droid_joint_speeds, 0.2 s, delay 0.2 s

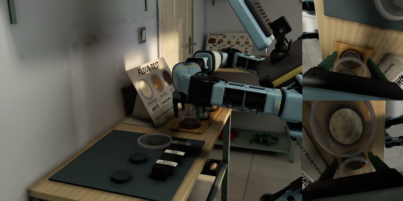R joints 131 47 -92 113 99 -84 -13, 485 -180 876, 2 14 -99, -98 20 1, 90. L joints 131 3 -93 81 -79 82 155, 502 -82 874, -3 -14 -99, 98 -20 0, 90. Torso joints 306. Base. Camera 333 1322 1370, 22 -93 -28, -97 -22 -3

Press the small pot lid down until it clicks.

[0.05, -0.05, 0.05, -0.04, 0.07, -0.07, 0.03, 0.18, 0.05, -0.05, 0.05, -0.09, 0.05, 0.06, -0.02, 0.19, 0.000, 0.000, 0.000, 0.00]
